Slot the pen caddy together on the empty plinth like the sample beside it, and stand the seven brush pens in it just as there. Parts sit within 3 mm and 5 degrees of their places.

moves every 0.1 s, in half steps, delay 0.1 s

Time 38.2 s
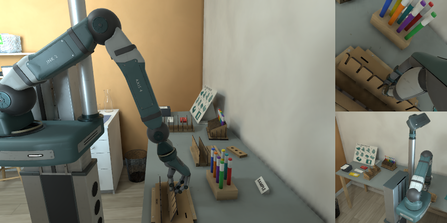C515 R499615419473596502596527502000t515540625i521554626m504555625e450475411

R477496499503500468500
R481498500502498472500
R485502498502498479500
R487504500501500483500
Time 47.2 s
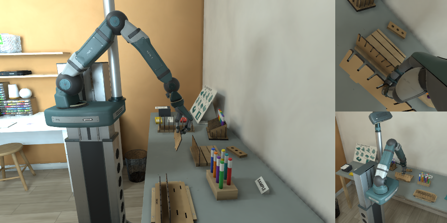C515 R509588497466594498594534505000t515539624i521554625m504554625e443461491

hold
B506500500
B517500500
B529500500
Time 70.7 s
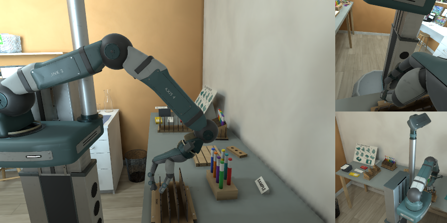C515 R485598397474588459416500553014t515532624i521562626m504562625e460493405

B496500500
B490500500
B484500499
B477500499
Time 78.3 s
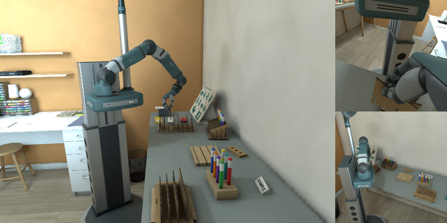C515 R497581604507585448402514511000t515539623i522552626m504553625e465473592

R483488384484574461500
R474500389484576463500
R467500395484578463500
R462500403485580465500
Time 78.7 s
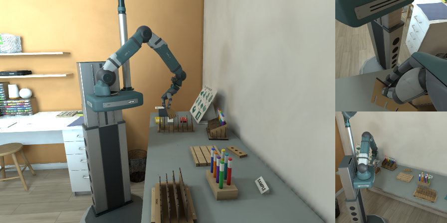C515 R492578578497577437430544556000t515539623i522552626m504553625e460459574

R458500411486580467500
R454500420486582469500
R455498428489582470500
R463498434489582472500
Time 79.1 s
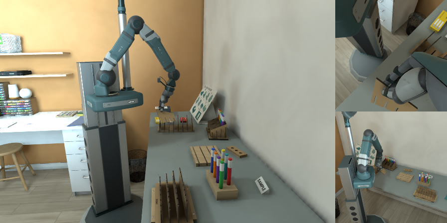C515 R482578558476574437487562577000t515539623i522552626m504553625e449450560

R475498441491582471500
R492498446492582473500t503513496
R506498444494584473500
R519498440496582472500
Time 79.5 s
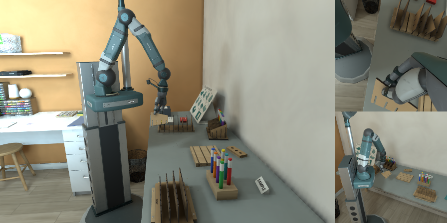C515 R477578545456577454547563562000t515538624i522552626m504553625e440445552

R530498434497582471500
R538498427497582471500
R544498419499582471500
R549498407501582470500
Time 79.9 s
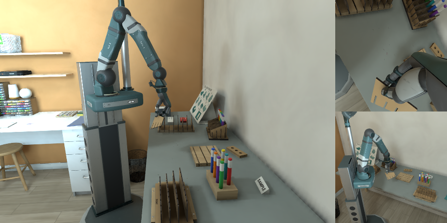C515 R484578532453587482585549516000t515539624i522552626m504553625e438445545

R553496394501582468500
R552498383502580466500
R549498374502578466500
R541500370503572468500
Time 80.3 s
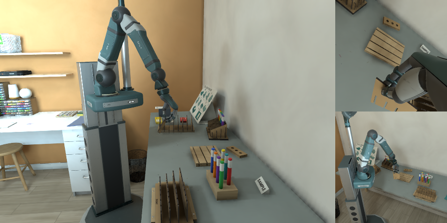C515 R496578510473596508588528461000t516539624i522552626m504553625e440447536

R532500367502570466500
R521500366502566466500
R512500364502564466500
R502502365502560466500
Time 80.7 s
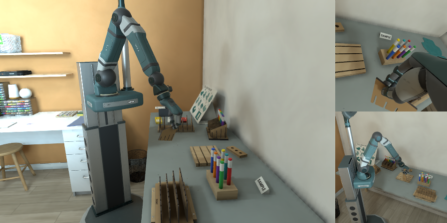C515 R504578482505598518560511421000t516539624i522552626m504553625e442452525

R493504364501558464500
R484508367500556465500
R477514377500550466500
R479532410501536477500
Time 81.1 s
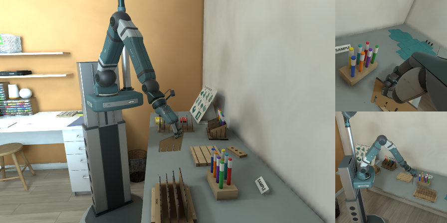C515 R504579454537593510523502403000t516539624i522552626m504553625e442459512

R486546448500520487500
R493534477498508494500
hold
hold
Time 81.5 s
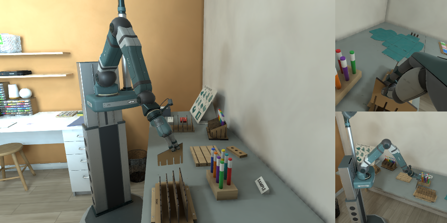C515 R502585444546589505509501400000t516539624i522552626m504553625e444465506

R497500499
hold
hold
B501500503
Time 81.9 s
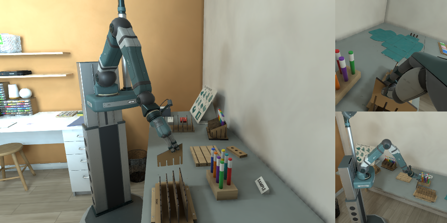C515 R502585443546589505509501400000t516539624i522552626m504553625e444465506

B503500512
B507500525
R503500501 B511500537
B513501548
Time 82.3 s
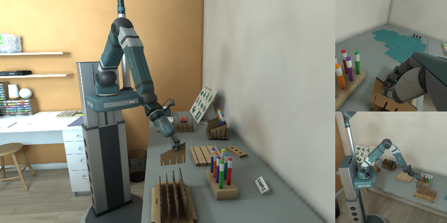C515 R509585447546589507514501401000t516539624i522552626m504553625e450465507

B516501557
R501500502 B518501565
B520501570
B521501574
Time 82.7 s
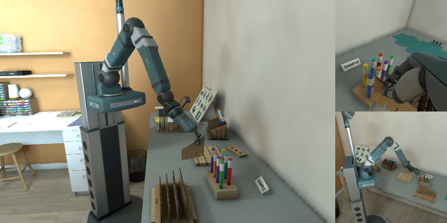C515 R534585464544589516532501405000t516539624i522552626m504553625e465465512

R501500502 B521501574
B520501574
B519501571
B518501564
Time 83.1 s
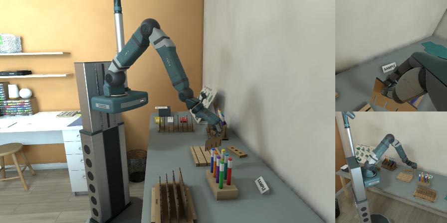C515 R560585490539589525553501415000t516539624i522552626m504553625e482465521

B516501556
B513501547
R499498498 B510501536
B506501523
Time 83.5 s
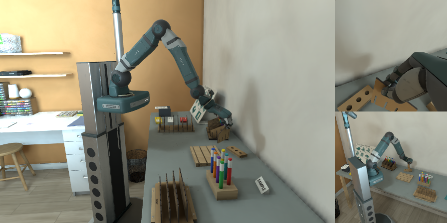C515 R574585512534589531566501425000t516539624i522552626m504553625e491465529

B503500510
R497500499
hold
hold
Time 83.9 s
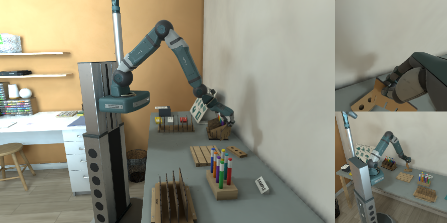C515 R576585516534589532568501427000t516539624i522552626m504553625e493465530

hold
R482498476500506500500t503513495i498489496
R461498449500512500500
R440498427497516499500
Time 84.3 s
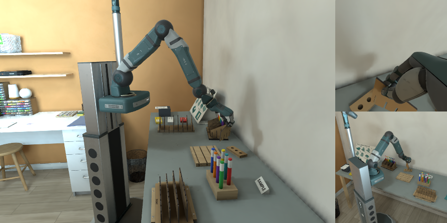C515 R574585512535589531566501425000t516539624i521552626m504553625e491464528

R425496412497520499500
R414496405497524499500
R410496404497524499500
R407498403498526501500
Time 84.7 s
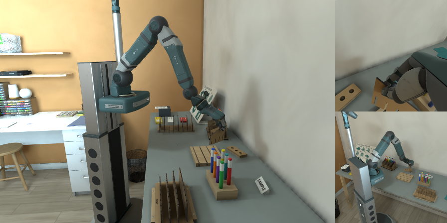C515 R557584493540589524553498415000t516539624i520552626m504553625e483460520

R405496404498526501500
R404498406496526499500
R402496407496528499500
R400496407496528501500
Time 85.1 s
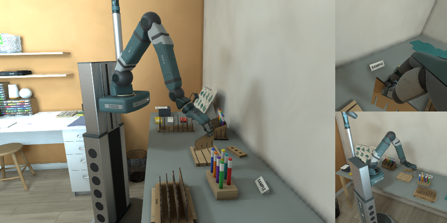C515 R538584473544589513535496407000t516539624i520552626m504553625e474458512

R397496410496528501500
R396496413496530501500
R396496415496530501500
R399498423496528501500
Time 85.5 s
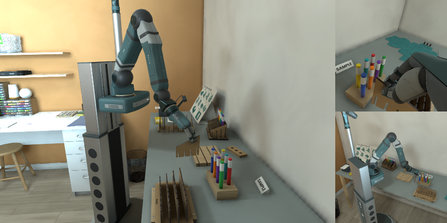C515 R516583455546589502515495401000t516539624i520552626m504553625e464457504

R409498436496524501500
R444498461498514501500
R478498484
hold
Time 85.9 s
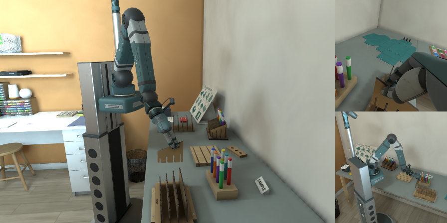C515 R501582444546589494501493400000t516539624i520552626m504553625e459456501

hold
hold
R499500498500500500500
hold
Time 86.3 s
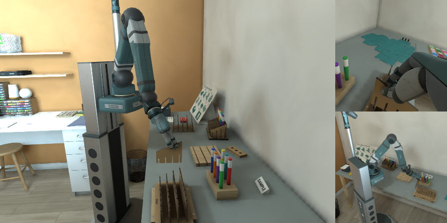C515 R501582443546589494501493400000t516539624i520552626m504553625e459456501

R499500498
hold
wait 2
R501522504496498499500
R502542506491498497500
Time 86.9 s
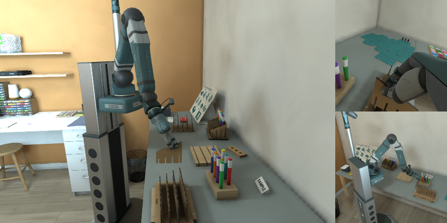C515 R501584443546589493501492400000t516539624i520552626m504553625e460458499

R501550504
R501550502
R500548500
R500550500
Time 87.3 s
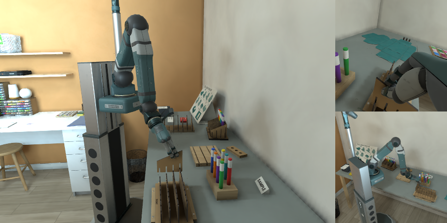C515 R501595444547588491502489401000t516539624i520552626m504553625e465467491

R500550500
R500548500
R500542500
R498534501
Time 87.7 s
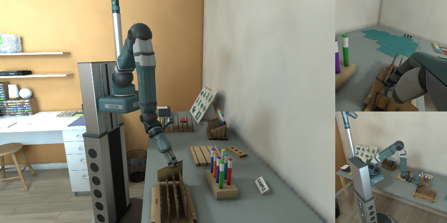C515 R502605444547588491502489401000t515539624i520552626m504553625e468476485

R498520501
hold
hold
hold
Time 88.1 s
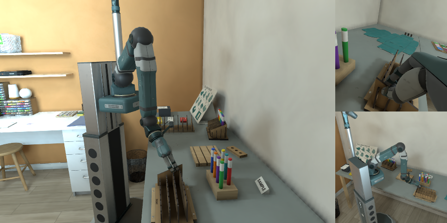C515 R501608444547588491502489401000t515539624i520552626m504553625e469479484

R500500500t501510497i500492497m500497499
R500498500t500503499i500497499m500499500
Rt500499500i500501500m500501500
Rt500497500i499503500m500503500
Rt501497500i499504500m500504500
Rm500503500
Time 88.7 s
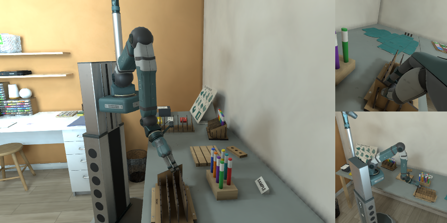C515 R501608444547588491502489401003t515536624i520555626m504555625e469478484

Rt500499500i500505500m500503500
Rt500501500i501503499
hold
R501498502t500500501i501500500
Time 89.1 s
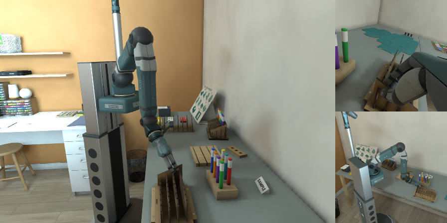C515 R501608444547588491502489401008t516535624i520559625m504558625e469478484

hold
hold
hold
hold
R500470500t500496500i500504500m500504500
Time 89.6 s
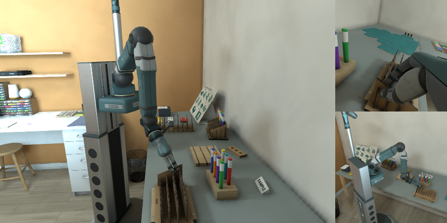C515 R501607444547588491502489401008t515535625i521559626m504559625e469478484

R501432502501498502500
R505398511500492506500
R512384526500484515500
R525396553501464531500
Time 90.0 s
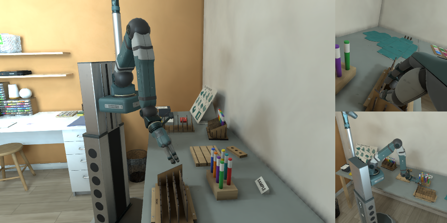C515 R502591445544589493506489401016t515531625i521563626m504562625e462460498

R535422579500444546500
R535456594499432552500
R529484600499426552500
R523498602499422551500
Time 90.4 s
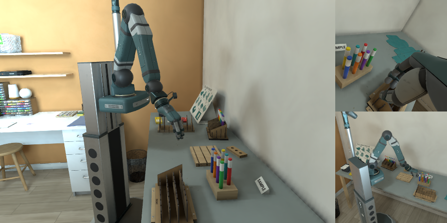C515 R507577463512599504549498413016t515531625i521563626m504563625e457447517

R517502602500420548500
R511502597502420546500
R506502592501418544500
R506504586502416541500
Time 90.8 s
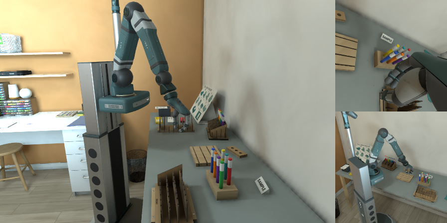C515 R507577483475597499587522455016t515531625i521563626m504563625e458445526

R506504580504416539500
R508504575505414536500
R511504568506414534500
R515504562508414533500
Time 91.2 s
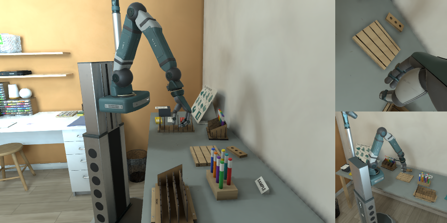C515 R507577498456587477587548514016t515531625i521563626m504563625e462445530

R520504559510414532500
R528504556511414530500
R531504553513412529500
R539504551515412529500
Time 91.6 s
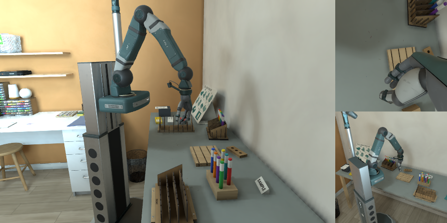C515 R512577510460579454547561563016t515531625i521563626m504563625e472449533

R544502549517414526500
R551502551518416526500
R556500554523416526500
R560500559525416528500
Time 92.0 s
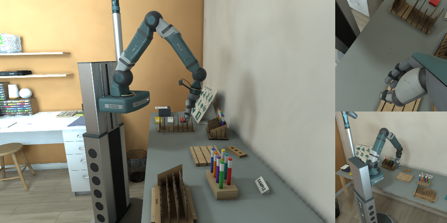C515 R523577521478580444485554583016t515531625i521563626m504563625e485457538

R560500565528418529500
R558500574530420530500
R556500579532422530500
R548498581532426528500
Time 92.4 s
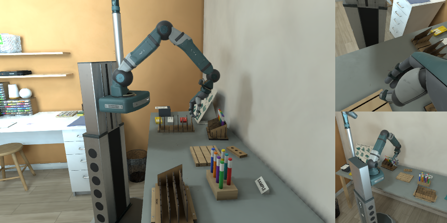C515 R537577537492588453428528563016t515531625i521563626m504563625e498468548

R541498577529436527500
R529500560524452522500
R519502540515468516500
R508500519508486506500
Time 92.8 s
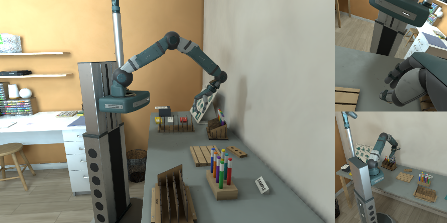C515 R545577553492594468404502529016t515531625i521563626m504563625e505478556

R501500504503496501500
hold
hold
hold
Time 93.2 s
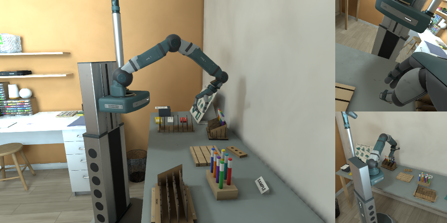C515 R545577555492595470403500525016t515531625i521563626m504563625e505479557

hold
B500500503
B499500514
B497500529
